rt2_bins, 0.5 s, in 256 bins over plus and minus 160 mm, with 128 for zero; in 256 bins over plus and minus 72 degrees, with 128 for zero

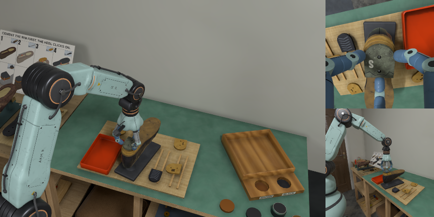R 343 -295 176, -1 0 -100, 87 49 -1, 50, tips 0 -33 146, 28 16 146, -29 17 146. Base. Camera -627 -305 1141, 77 -8 -63, -5 -100 7

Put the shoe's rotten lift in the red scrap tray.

0 128 128 139 128 128 128 191 128 128 128 128 128 128 128 128 128 128 128 128
